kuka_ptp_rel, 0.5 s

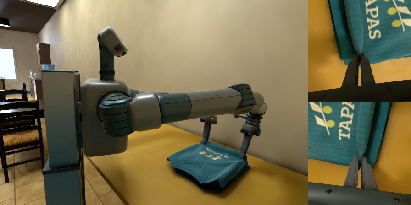R joints 99 9 -122 48 -55 87 -80, 729 -137 873, -25 -3 -97, 90 36 -24, 8. L joints 81 22 -79 78 -85 94 -11, 647 69 872, -20 -15 -97, -90 -35 24, 7. Torso joints 640. Base. Camera 6 -746 1293, 33 93 -18, 94 -33 3

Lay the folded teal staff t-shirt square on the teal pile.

R: PTP_REL {A1 -0.60, A2 -0.72, A3 0.06, A4 -1.84, A5 -0.01, A6 0.45, A7 -0.81}
R: GRIP(7.0)
L: PTP_REL {A1 -0.08, A2 -0.28, A3 -0.08, A4 -1.10, A5 -0.14, A6 -0.06, A7 -0.85}
L: GRIP(6.4)
